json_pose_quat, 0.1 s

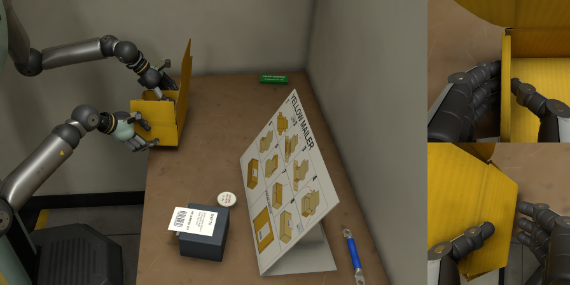R 464 -6 90, 68 36 -64, -1 -87 -50, 29, tips 0 -15 138, 23 32 147, 0 33 147, -23 32 147. L 566 232 44, 60 -17 -79, -31 -95 -3, 3, tips 0 21 142, 23 -2 147, 0 0 146, -23 3 144. Base. Camera 486 -1056 942, 13 74 -66, 98 -19 -2
{"right": {"position": [0.464, -0.006, 0.090], "rotation": [0.239, -0.899, 0.098, -0.353], "gripper": 0.029, "thumb": [0.000, -0.015, 0.138], "index": [0.023, 0.032, 0.147], "middle": [0.000, 0.033, 0.147], "ring": [-0.023, 0.032, 0.147]}, "left": {"position": [0.566, 0.232, 0.044], "rotation": [0.036, 0.933, -0.151, 0.325], "gripper": 0.003, "thumb": [0.000, 0.021, 0.142], "index": [0.023, -0.002, 0.147], "middle": [0.000, 0.000, 0.146], "ring": [-0.023, 0.003, 0.144]}, "base": [0.000, 0.000, 0.000]}

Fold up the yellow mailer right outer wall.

{"right": {"position": [0.478, 0.007, 0.072], "rotation": [0.163, -0.917, 0.069, -0.358], "gripper": 0.063, "thumb": [0.000, -0.050, 0.146]}, "left": {"position": [0.560, 0.222, 0.034], "rotation": [0.041, 0.933, -0.164, 0.316], "gripper": 0.000, "thumb": [0.000, -0.002, 0.131], "index": [0.023, 0.018, 0.136], "middle": [0.000, 0.018, 0.137], "ring": [-0.023, 0.016, 0.137]}}
